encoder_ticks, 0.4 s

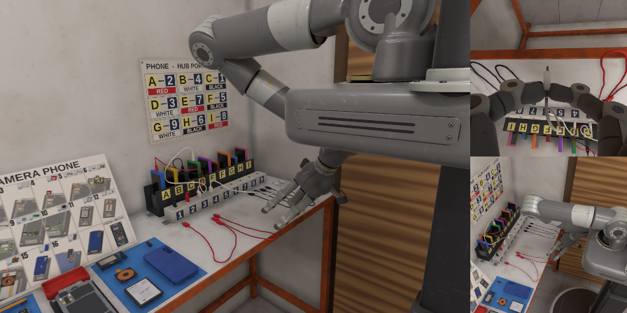R joints -7 86 -33 142 11 -95 -30, 341 -196 862, 51 -15 -85, 18 98 -7, 1, tips 0 -16 157, 30 127 155, 0 9 159, -30 126 156. Torso joints 963. Base. Camera -108 535 1267, 68 -68 -27, -72 -70 -4
1964,3025,1669,3666,2168,970,1705,1,0,-16,157,30,127,155,0,9,159,-30,126,156,963,0,0,2048

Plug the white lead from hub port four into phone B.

1857,2903,1578,3666,2029,1110,1752,0,0,-3,149,30,127,155,0,-12,146,-30,126,156,966,0,0,2048
